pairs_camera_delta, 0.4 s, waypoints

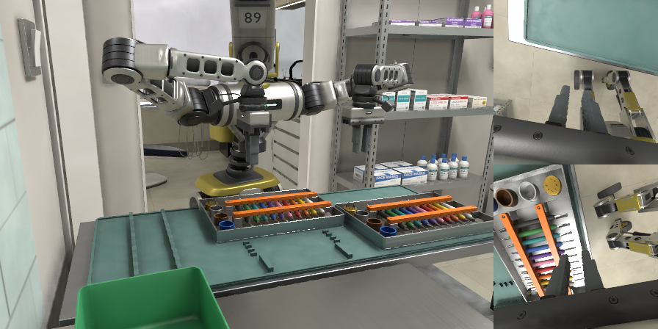R 13 -15 961, 0 97 26, -31 -25 92, 19. L 331 -47 1126, 0 96 27, -95 8 -30, 19. Base. Camera 370, 0 -96 -27

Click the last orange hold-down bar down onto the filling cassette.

R: position x=-7 y=-9 z=+3 rotation rx=+0.2 ry=-0.1 rz=+0.3 | L: position x=+0 y=+1 z=+0 | base forward=+0 left=+0 turn_left=+0.0
